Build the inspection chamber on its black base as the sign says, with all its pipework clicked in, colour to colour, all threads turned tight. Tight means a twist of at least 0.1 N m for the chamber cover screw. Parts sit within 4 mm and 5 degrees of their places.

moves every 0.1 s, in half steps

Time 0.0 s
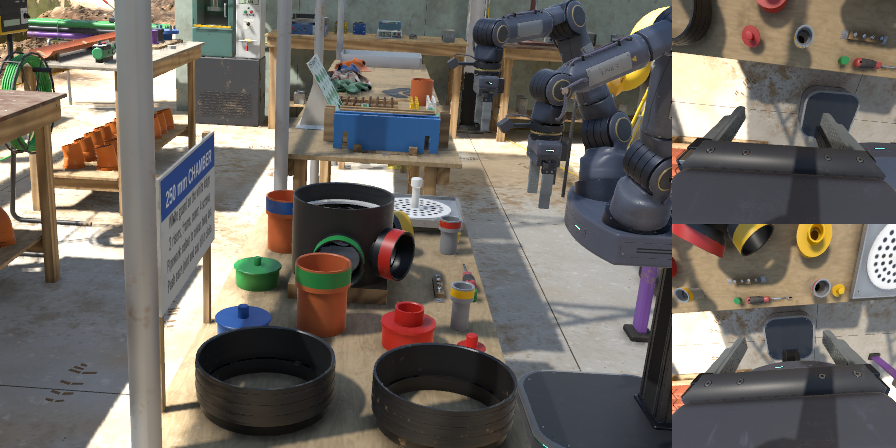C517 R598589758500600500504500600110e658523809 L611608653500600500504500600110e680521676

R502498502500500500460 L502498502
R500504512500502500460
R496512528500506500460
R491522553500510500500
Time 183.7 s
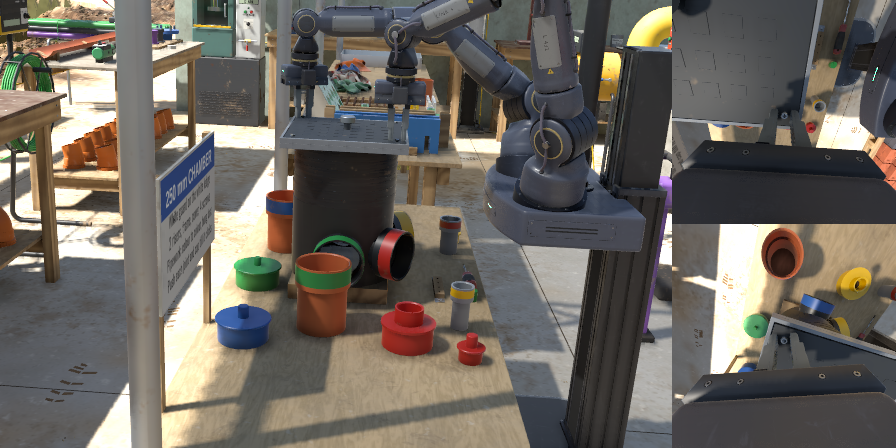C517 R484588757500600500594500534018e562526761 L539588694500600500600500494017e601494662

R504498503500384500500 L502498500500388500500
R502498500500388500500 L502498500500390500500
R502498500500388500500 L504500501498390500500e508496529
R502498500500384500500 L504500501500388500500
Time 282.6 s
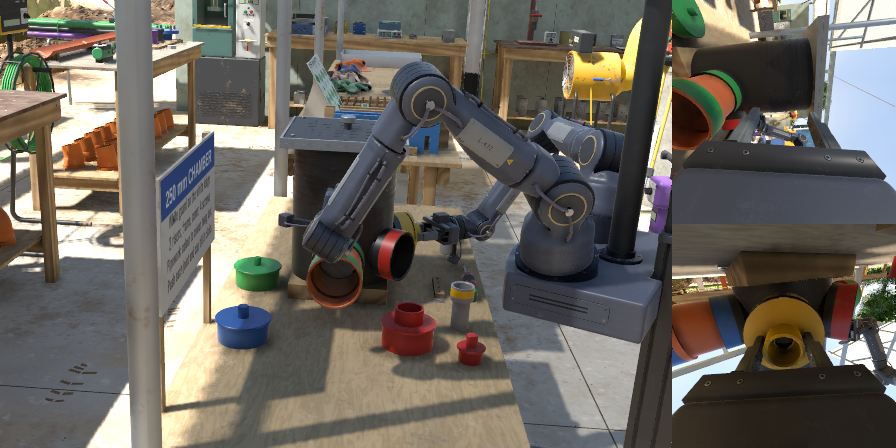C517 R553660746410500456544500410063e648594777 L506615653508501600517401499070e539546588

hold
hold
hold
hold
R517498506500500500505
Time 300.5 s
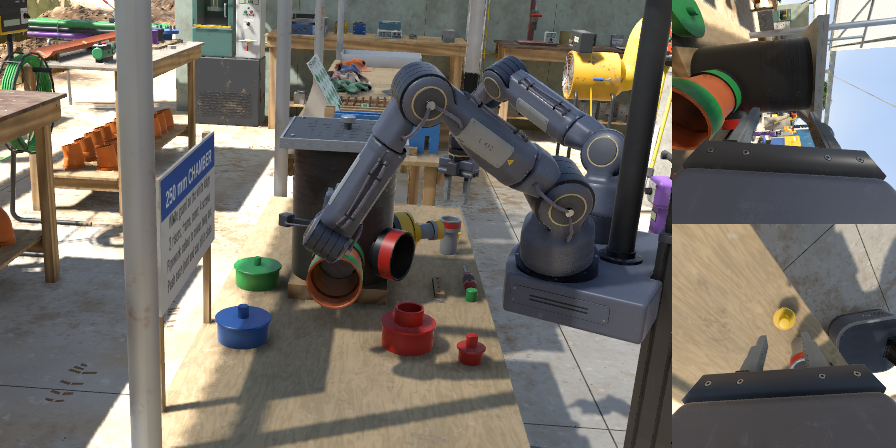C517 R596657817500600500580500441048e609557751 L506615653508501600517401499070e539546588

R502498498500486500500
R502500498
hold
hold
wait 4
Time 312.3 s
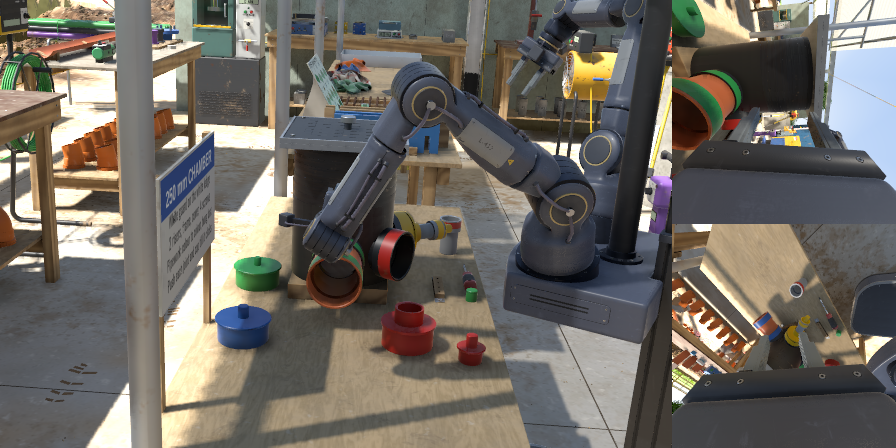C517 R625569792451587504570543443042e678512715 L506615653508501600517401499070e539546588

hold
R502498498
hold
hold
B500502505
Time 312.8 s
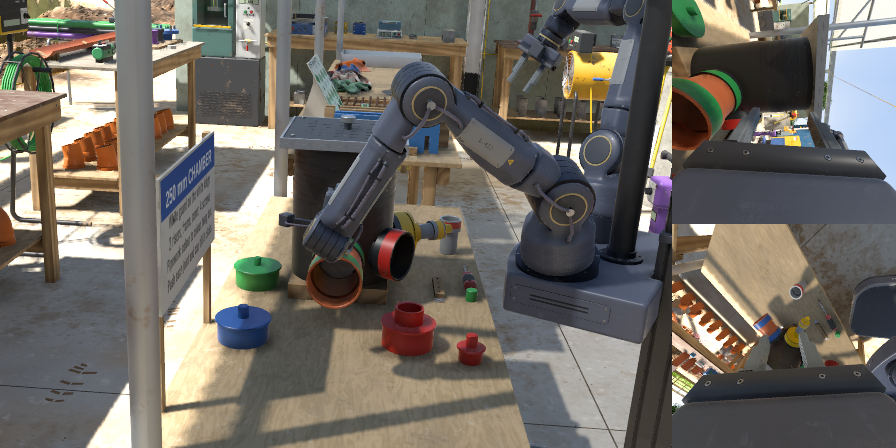C517 R626568792451587505570542443042e678512715 L506615653508501600517401499070e539546588

B500504514
R500500498 B500507525
B500510535
B500513544
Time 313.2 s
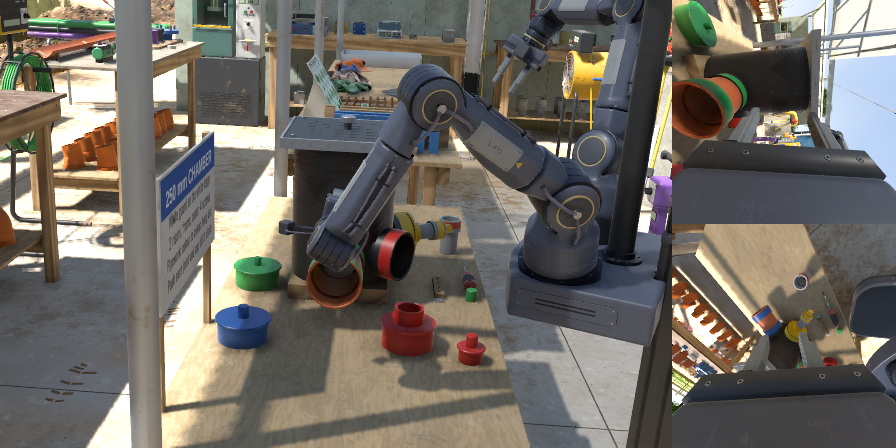C517 R612568788451587501575542449042e672512715 L504615639500501600517401501070e541546579

B500516553
B499518561
B499520569
B499521573
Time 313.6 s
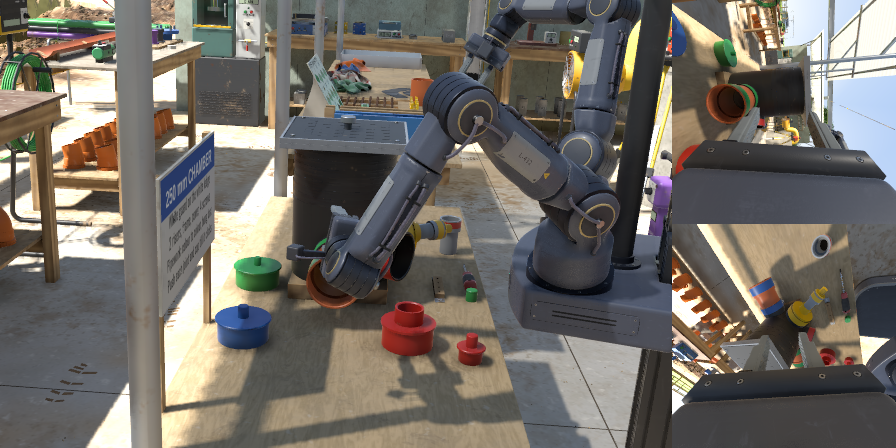C517 R583568772452587492583542463042e657512712 L504615607482501598517401504070e550546556

B499523579
B499524582
B499525586
B499525587
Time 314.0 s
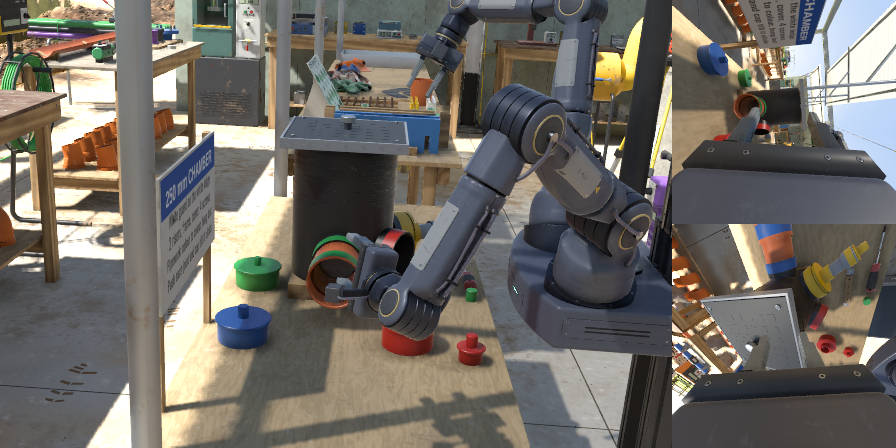C517 R550568745455587481589542483042e636512703 L511615565460501591515401508070e568546527

B498525586
B498524584
B499523579
B499522576
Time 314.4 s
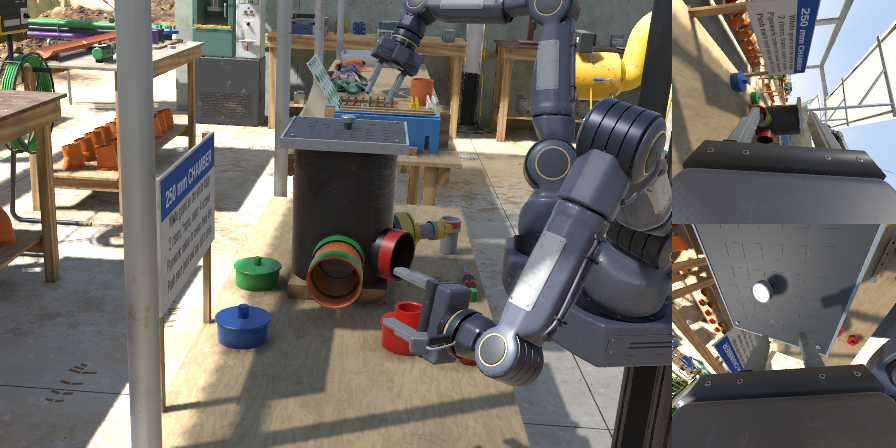C517 R525568711461587471590542505042e618512690 L529615527439501579513401511070e594546503

B499520570
B499518563
B500516557
B500513546
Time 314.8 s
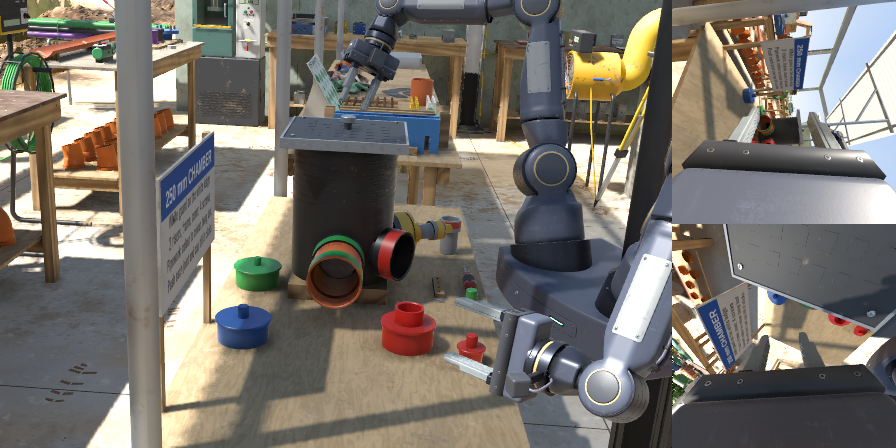C517 R511568682466587465588542520042e606512677 L548615501426501568511401513070e617546489

B500511538
B500508527
B500505517
R502500502500500500500
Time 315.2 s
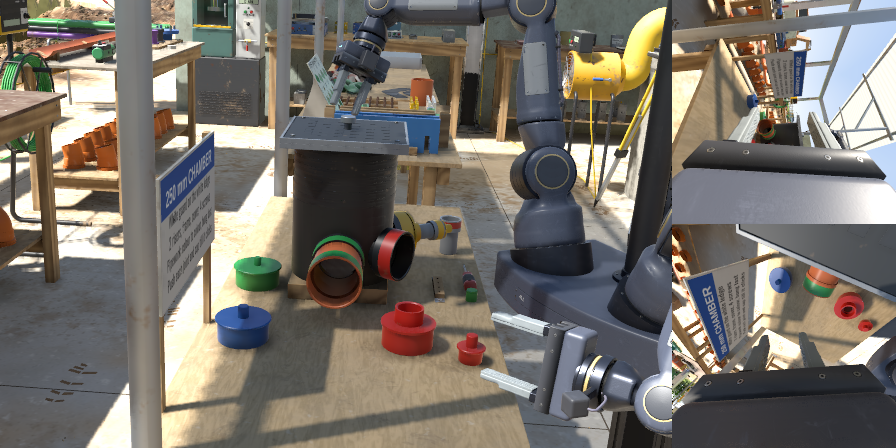C517 R507568670469587463587542527042e601512670 L557615492422501562510401514070e628546484

hold
hold
hold
hold
R492512501503502505500
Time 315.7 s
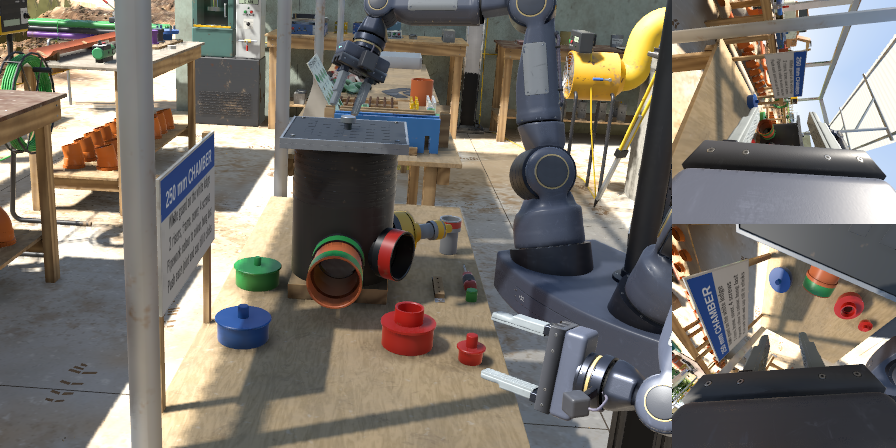C517 R507568670469587463587542527042e601512670 L556615492422501562510401514070e629546484

R478528499507504509500
R464550497510508514500
R452564497512510516500
R440580498515514520500
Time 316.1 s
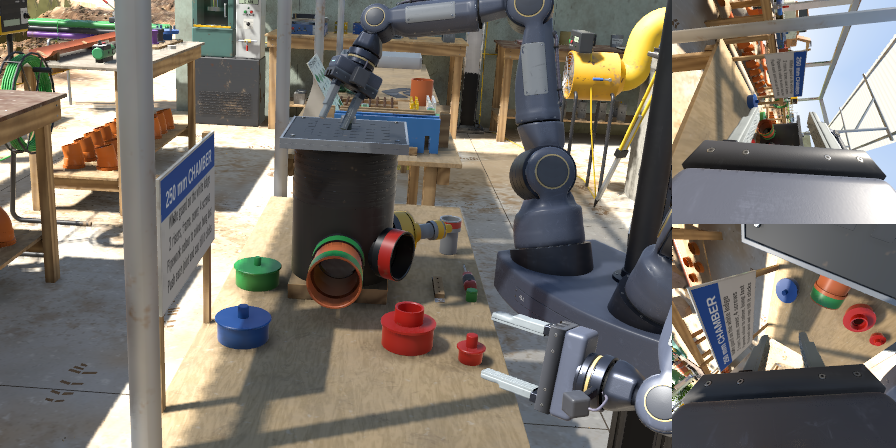C517 R500577669460587470584548525042e599512670 L556615492422501562510401514070e628546484

R430592496519516525500
R429598500523516525500
R431602504525514522500
R435604515530512516500
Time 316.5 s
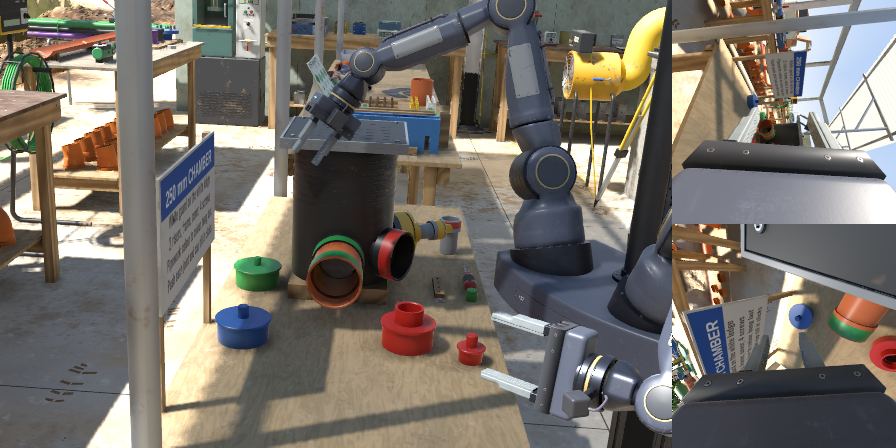C517 R486597669445582487579557525042e588514669 L556615492422501562510401514070e628546484

R440610526535512509500
R454610540543510498500
R465606550548508489500
R475600561551506481500
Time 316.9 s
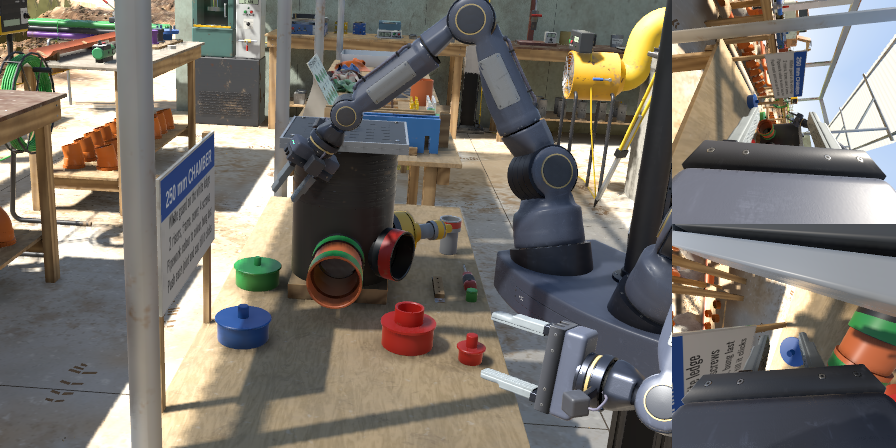C517 R476620676445582514581548535042e566520657 L556615493422501562510401514070e629546484

R481594566552506477500
R486586569552506475500
R487584565550504477500
R485582567545504478500
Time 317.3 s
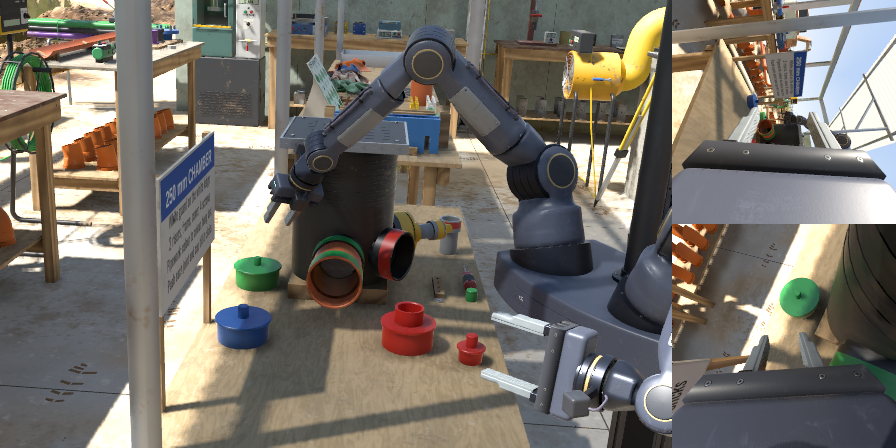C517 R472639689460580545588519544042e545537635 L556615492422501562510401514070e629546484

R483578566539504483500
R481570562528504490500
R480560554517502494500
R484546544510502497500
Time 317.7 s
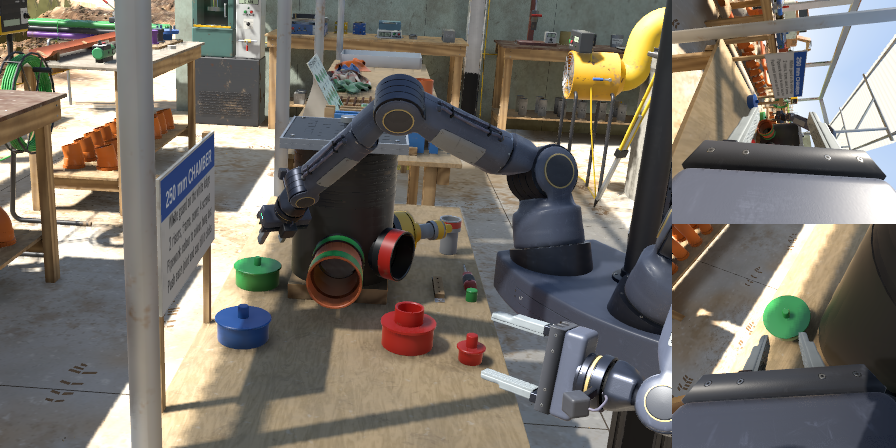C517 R468653701468572561590502544042e533559629 L556615492422501562510401514070e629546484

R490530531
R494514515
hold
hold
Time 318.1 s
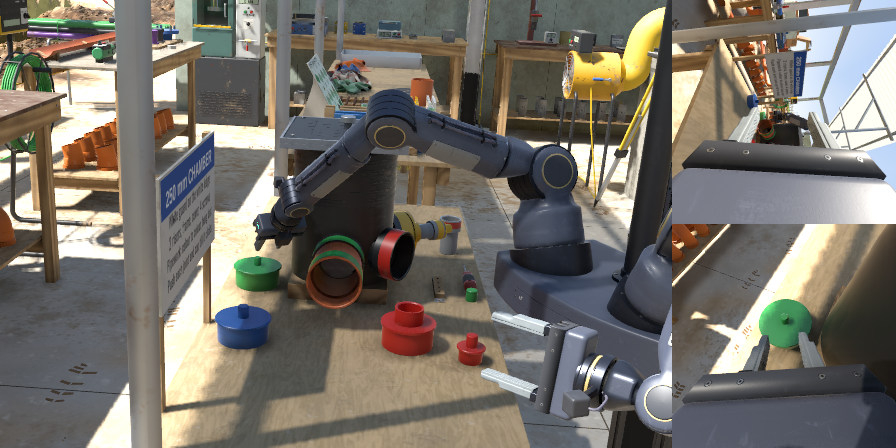C517 R466658705469571563590500544042e530565631 L556615492422501562510401514070e629546484

hold
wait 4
R496510514
R490524527
R484540540
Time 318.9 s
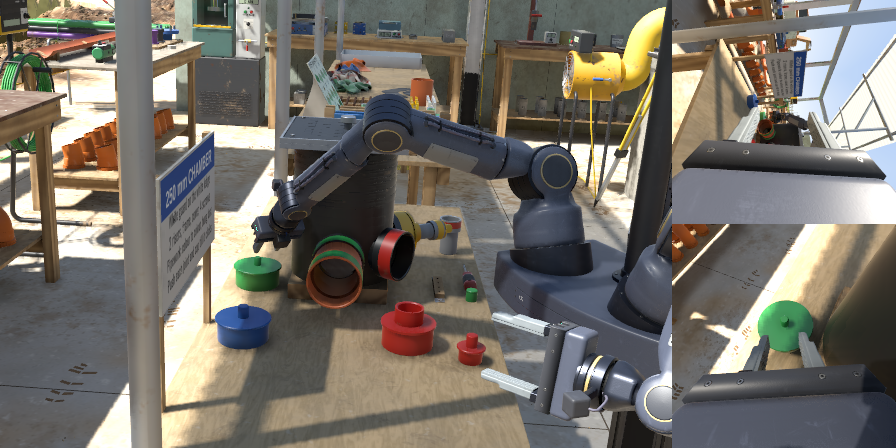C517 R464661708469571563590500544042e529567633 L556615492422501562510401514070e629546484

R481546546502500500500
R481548548
R482544542
R485534534
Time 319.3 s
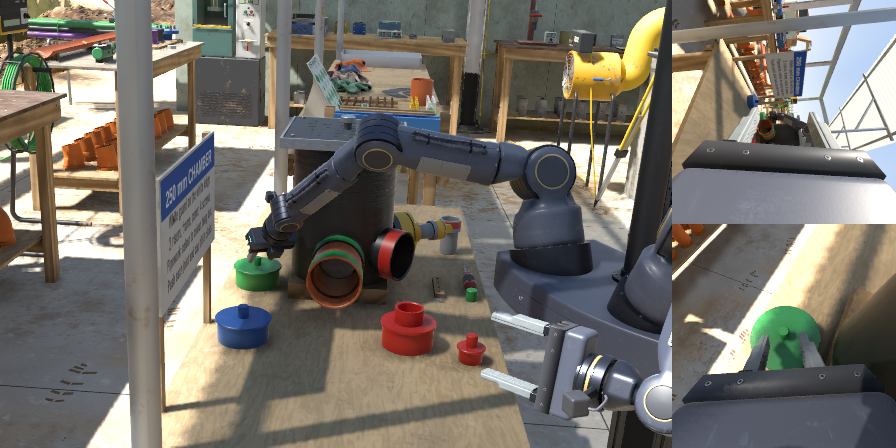C517 R460671717469570564590500544042e526578641 L556615493422501562510401514070e629546484

R490524525
R494512511
R499502504
hold
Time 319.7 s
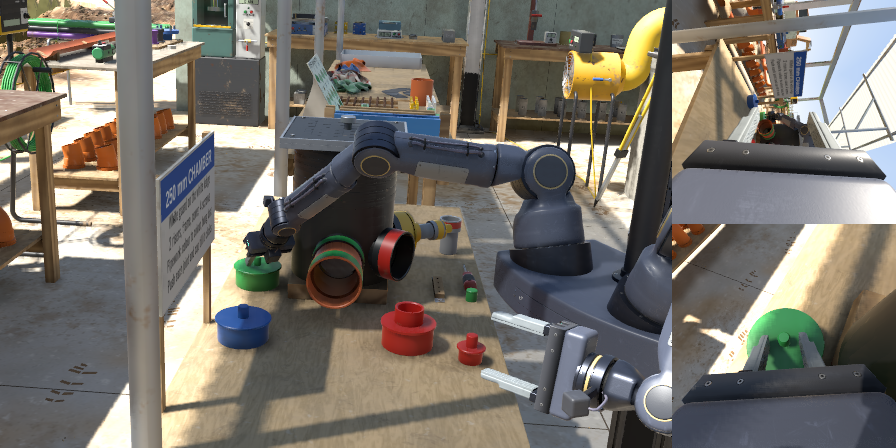C517 R459673720469570564590500544042e525582645 L556615493422501562510401514070e629546484

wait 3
R502498500500500500460
R502498500500500500460
R502500500500500500460
hold
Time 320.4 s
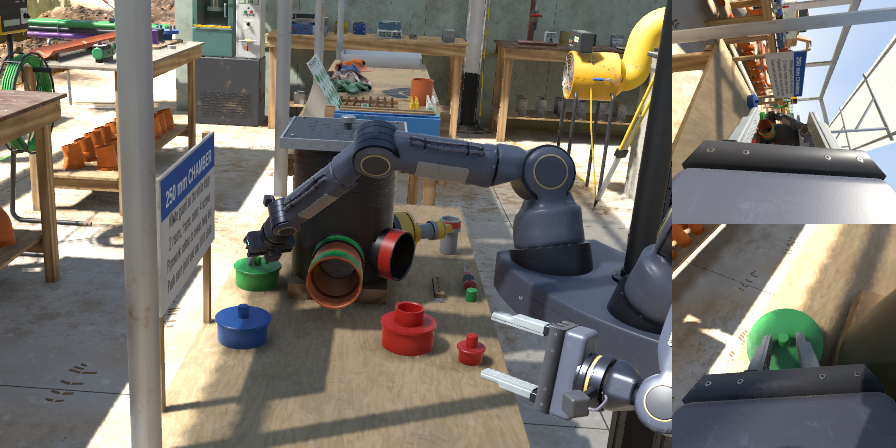C517 R459673720469570564590500544027e525582645 L556615493422501562510401514070e629546484

R502498502500500500474
hold
hold
R500498500
hold
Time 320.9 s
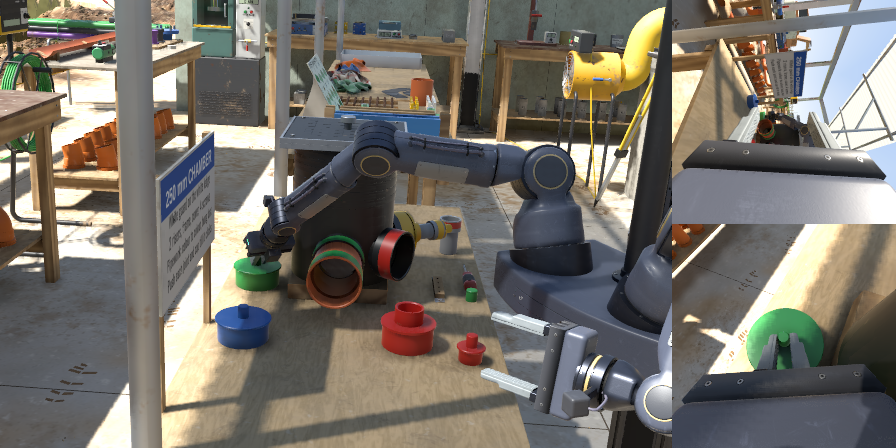C517 R459673720469570564590500544017e525582645 L556615493422501562510401514070e629546484

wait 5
R500496498
hold
hold
R502498500
hold
R502494500
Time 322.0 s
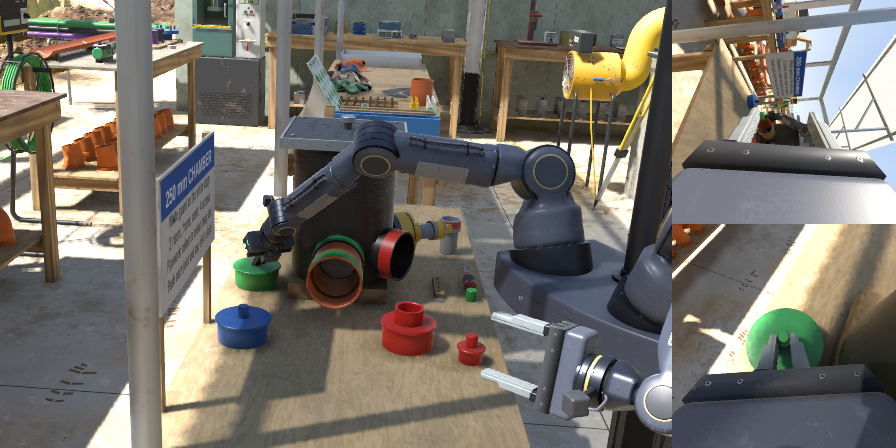C517 R459673720469570564590500544017e525582645 L556615493422501562510401514070e629546484

R502480500
R502464498
R501450494500498498500
R500446484505494495500
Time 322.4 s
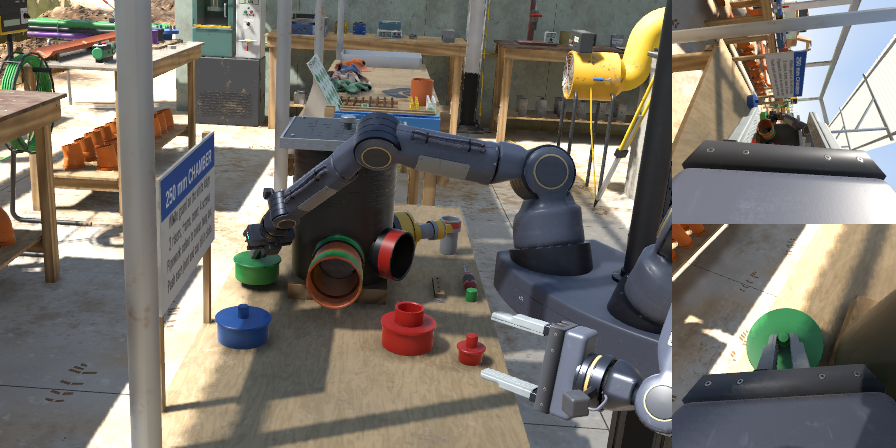C517 R459667719469571564590499544017e526577644 L556615493422501562510401514070e629546484

R497450465510486489500
R493456447515480482500
R490454426522474475500
R488446412525468469500
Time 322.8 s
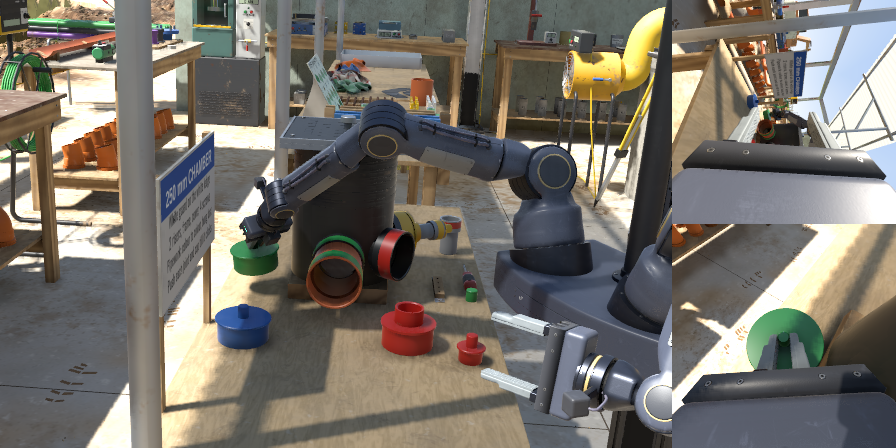C517 R457658709469568566582484555017e528570636 L556615493422501562510401514070e629546484

R488440397527464465500
R487436393529462464500
R489440393529462464500
R493442394529462464500
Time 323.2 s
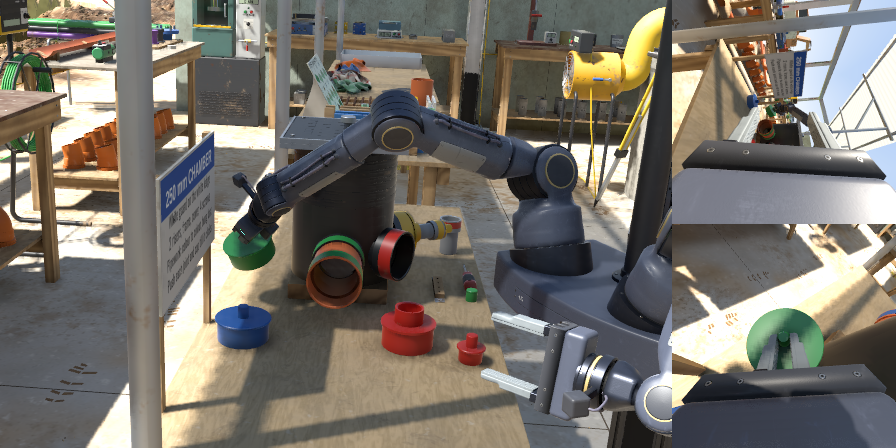C517 R455646688467562571557454568017e533563621 L556615492422501562510401514070e629546484

R501448393528460461500
R512456401526460459500
R521466404524460457500
R531476407522462457500e532464472
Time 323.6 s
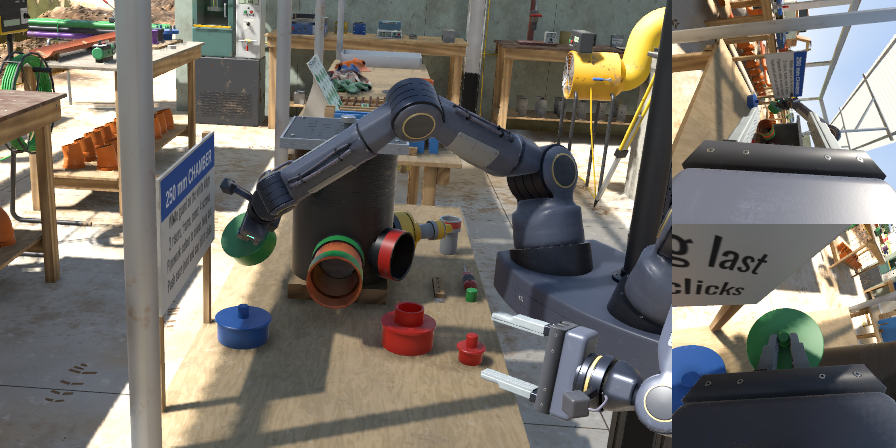C517 R456636666464559572520429568017e540556611 L556615492422501562510401514070e629546484

R542486413520464454500
R554494419519464454500
R568504421519464450500
R575512426517466450500
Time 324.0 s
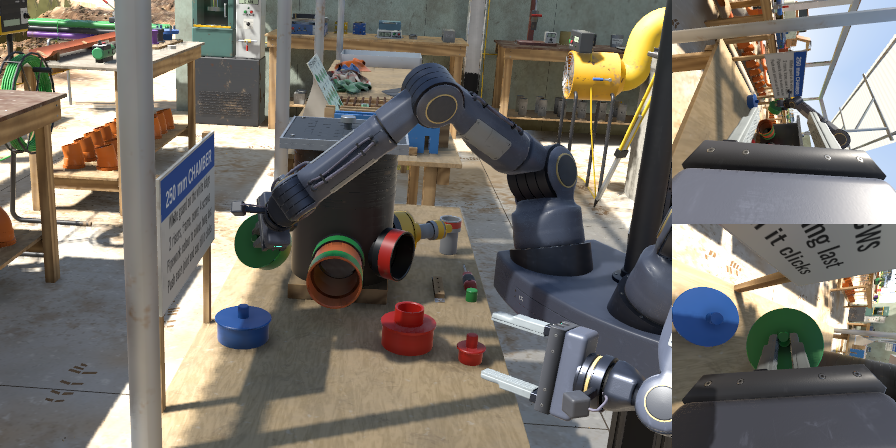C517 R467635649465561571478421557017e547548606 L556615492422501562510401514070e629546484

R584520431515468448500
R590526436513468447500
R596528437513468447500
R595528439513470449500
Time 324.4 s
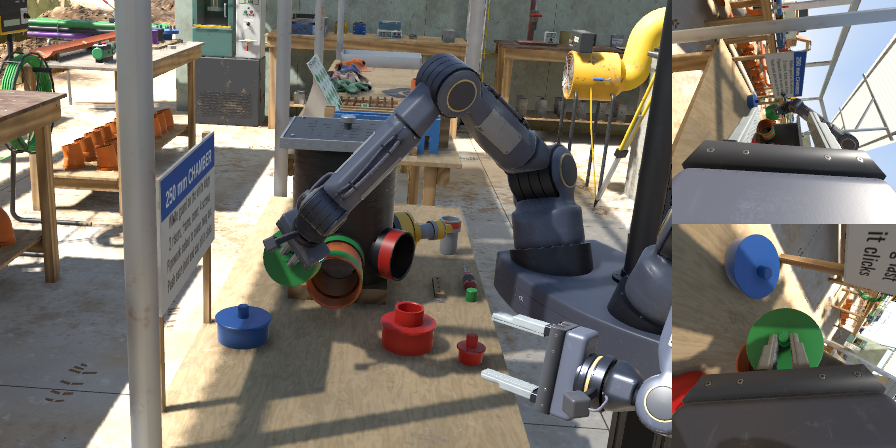C517 R484640634471565570439431539017e553543603 L556615492422501562510401514070e629546484

R588530446513472451500
R576530462512476457500
R560538486511478463500
R547548511508480469500
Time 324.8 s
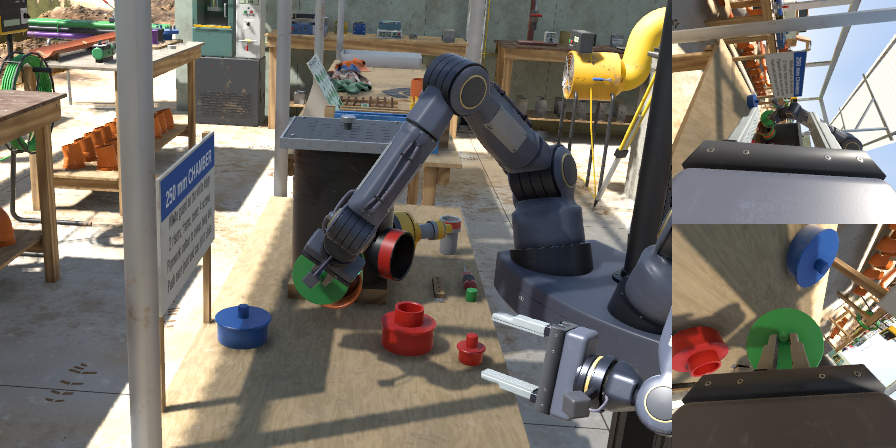C517 R500647626479567571415452520017e555543600 L556615492422501562510401514070e629546484

R533554535508482475500
R520552547507484481500
R510542544504490486500
R505530535503494492500
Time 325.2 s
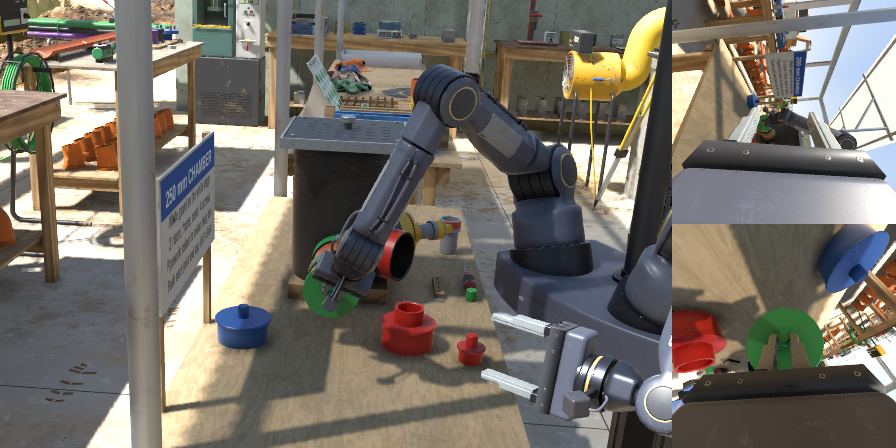C517 R505657633481567572407465508017e551548600 L556615492422501562510401514070e629546484

R501512518
R503504508
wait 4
R500498502
hold
hold
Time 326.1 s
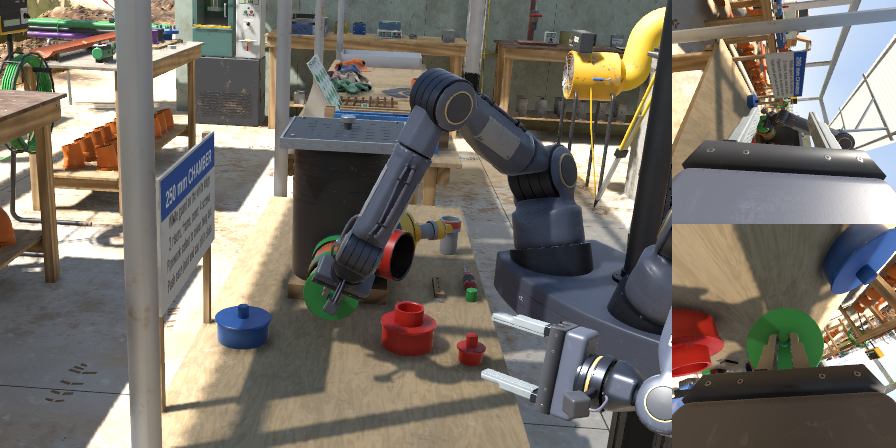C517 R505659636481566572406466506017e550550600 L556615492422501562510401514070e629546484

hold
hold
R502500502
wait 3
R503498510
R503498519
R503498525498500500500
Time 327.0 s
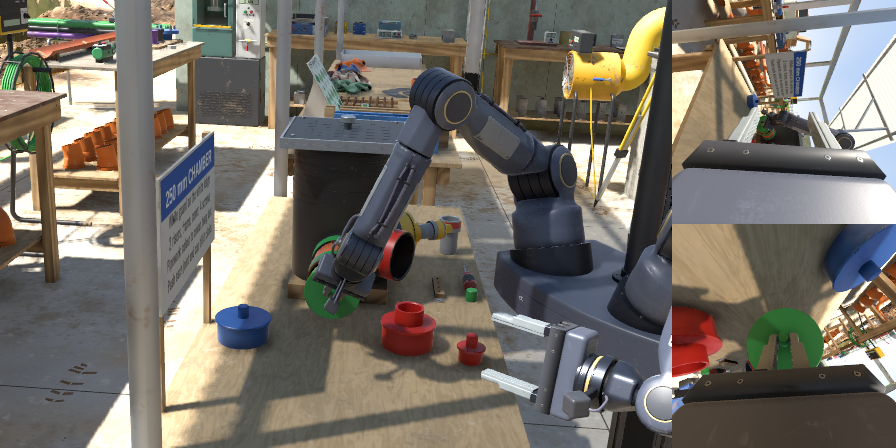C517 R505659638481566572406466506017e550549601 L556615492422501562510401514070e629546484

R501500522
R503500523
R503498521
hold
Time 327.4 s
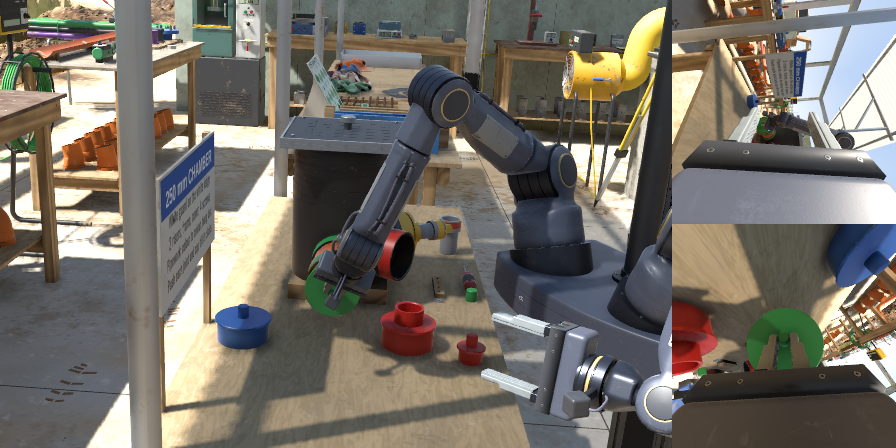C517 R506659642481567572406466507017e549549603 L556615492422501562510401514070e629546484

R501498506
hold
hold
R502498516
R504498533
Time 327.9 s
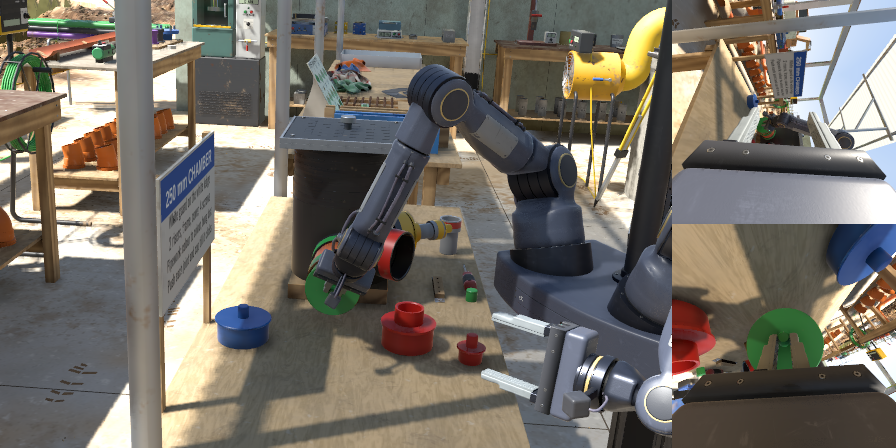C517 R506659644481567572406466506017e549548603 L556615492422501562510401514070e629546484

R504500545
R504500545502500500500
R504498543504502499500
R506496541508504499500
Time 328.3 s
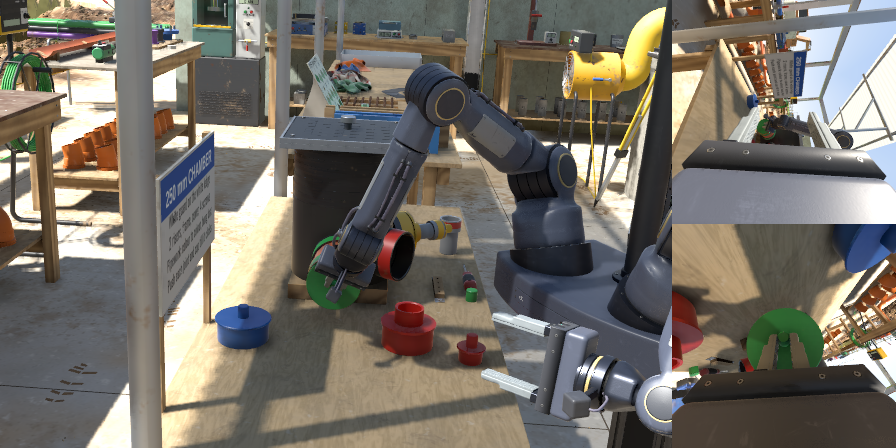C517 R506660650481567572406466506017e548548605 L557615492422501562510401514070e629546484

R508496546512506500500
R508496556514506498500
R508496556514506498500
hold
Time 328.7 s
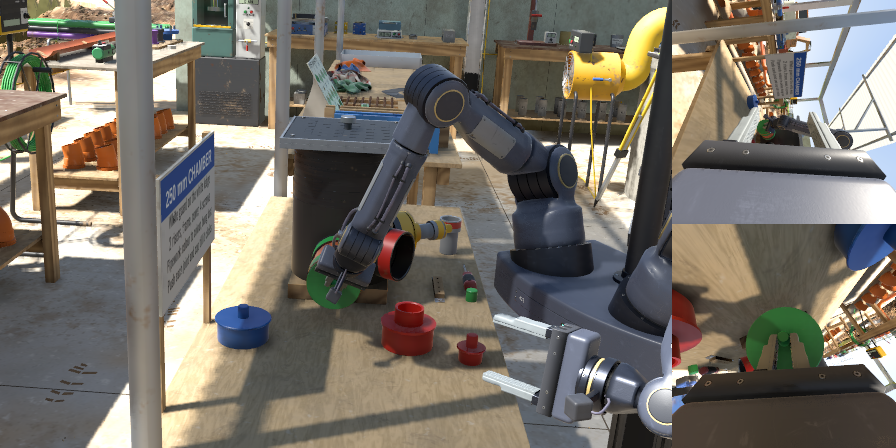C517 R506659651481566573406467506017e547549605 L557615491422501562510401514070e629546484

R507498551512506500500
hold
R507498549
R505498537508504501500
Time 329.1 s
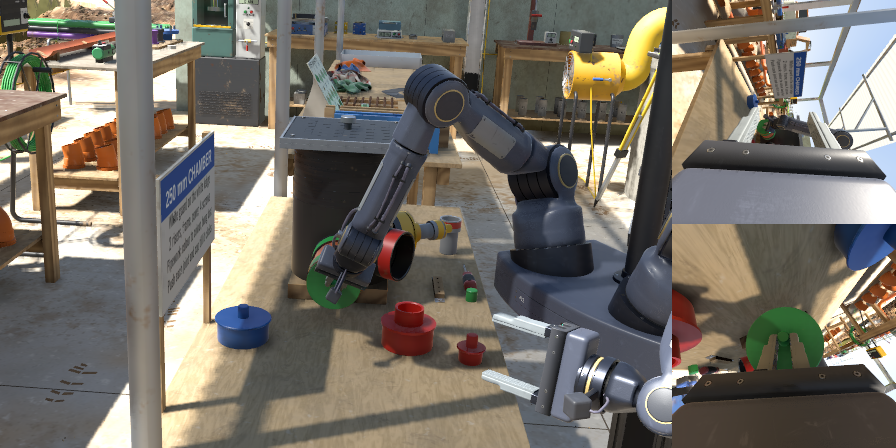C517 R506659651481566573406467506017e547549605 L556615492422501562510401514070e629546484

R503498523504502501500
R503498508500500502500
R500498498498500502500
R500498498
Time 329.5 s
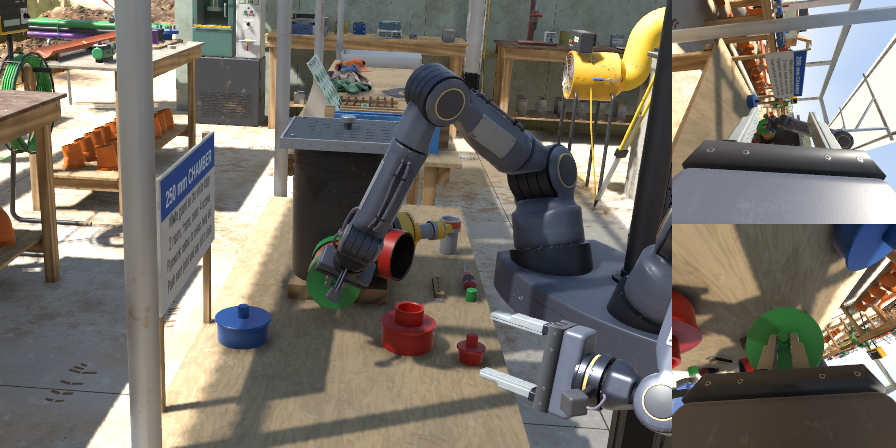C517 R506659651481566572406466506017e548548605 L556615493422501562510401514070e628546484

R500498498
hold
hold
R500500498498500502520
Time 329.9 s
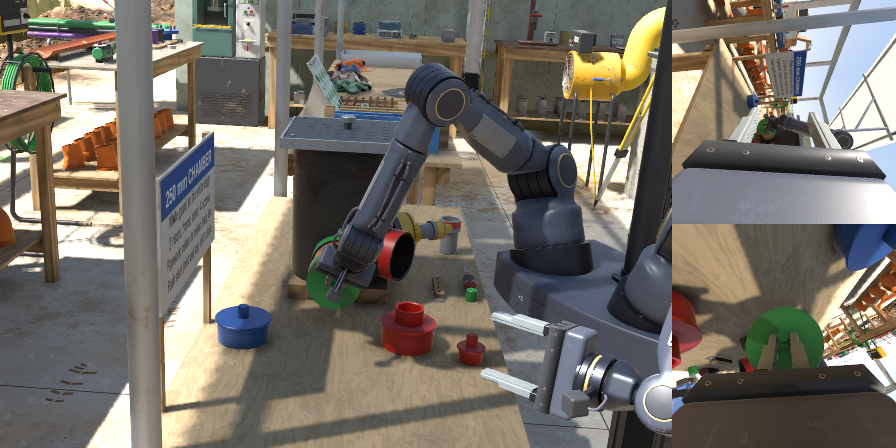C517 R506659651481566572406466506017e548548605 L556615493422501562510401514070e628546484

hold
hold
hold
hold
hold
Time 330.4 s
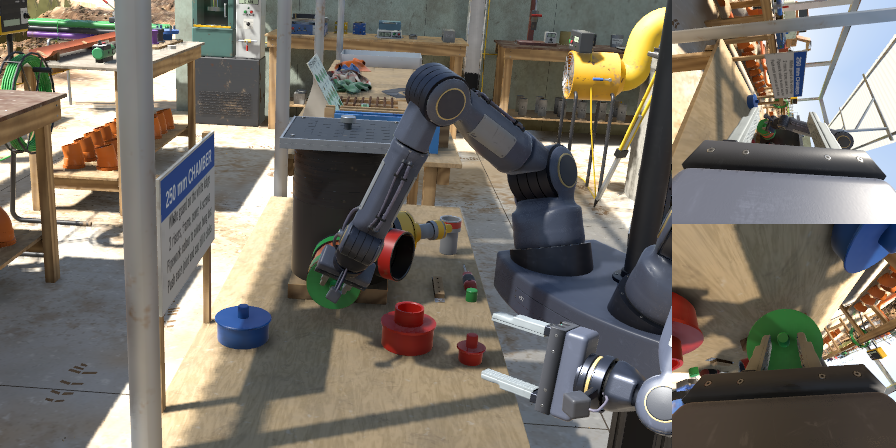C517 R506660650480567572406466506037e548548605 L556615492422501562510401514070e629546484

R506488489500500500517
R510474475
R514456456
R520444446498502500500
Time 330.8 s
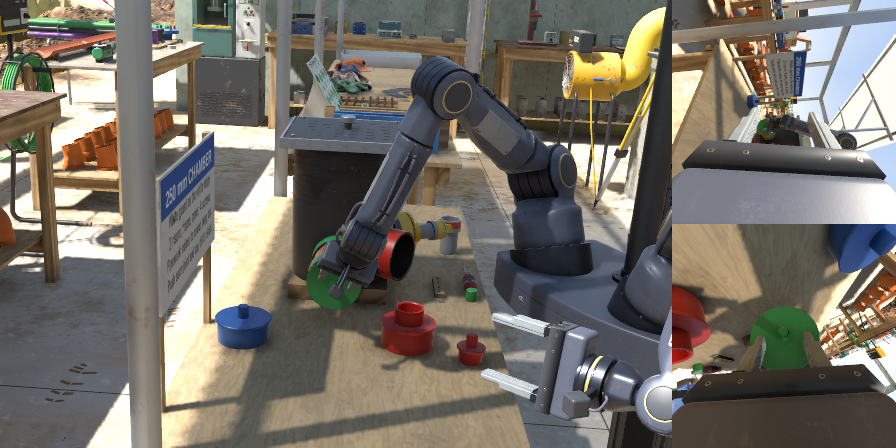C517 R508655645480567572406466506054e551544604 L556615492422501562510401514070e629546484

R529434437498506502500
R540434443496512501500
R550444463494520503500
R556458488489528505500
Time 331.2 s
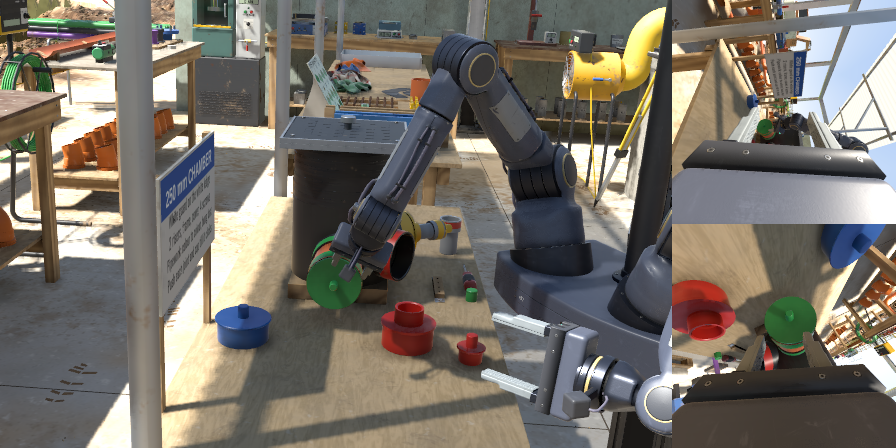C517 R515642634485569571408465514054e560533607 L556615492422501562510401514070e629546484

R564482521487538508500
R572500548482546510500
R579514572481554509500
R581520582480558511500
